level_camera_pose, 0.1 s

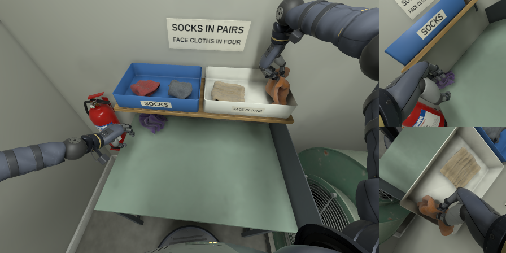R 355 364 544, 67 74 -6, -73 68 8, 2, tips 16 33 125, 22 50 126, 8 50 126, -13 47 121, -28 49 109. L -281 587 390, 17 94 29, -48 34 -81, 40, tips 15 -19 124, 21 -74 125, 4 -74 125, -12 -75 122, -27 -76 109. Base. Head -6 52. Camera 1618, 0 78 62, 100 0 0
R589591386567574494427568508002t500500500i500500500m500500500r500500500l500500500 L430647347517594529452534419040t500500500i500500500m500500500r500500500l500500500 B500500500 E500500

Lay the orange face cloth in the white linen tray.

R585593387569572494428569508000t504541480i496477488m496489494 E499500
